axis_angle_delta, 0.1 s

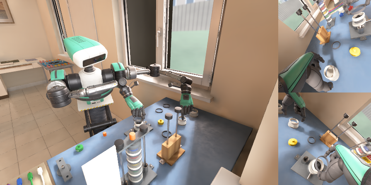R 488 205 112, 1 0 -100, 91 40 1, 35, tips 15 12 124, 15 80 125, 6 45 63, -10 42 56, -22 42 51. L 527 497 68, 0 -1 -100, -82 57 0, 49, tips 14 -3 124, 15 -90 125, 7 -44 74, -10 -40 66, -21 -39 59. Base. Camera 1146 -37 583, -85 33 -41, 38 92 -5

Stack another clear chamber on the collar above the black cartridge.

right position: -0.1 0.1 -2.0; gripper: 2.0; thumb: 0.1 1.1 -0.1; index: 0.0 -1.0 -0.1; middle: 0.0 0.0 0.0; ring: 0.0 0.0 0.1; little: 0.0 0.0 0.0
left position: 0.1 -0.1 -1.7; thumb: 0.0 0.0 0.0; index: 0.0 0.0 0.0; middle: 0.0 0.0 0.0; ring: 0.0 0.0 0.0; little: 0.1 0.0 -0.1
base: 0.0 0.0 0.0
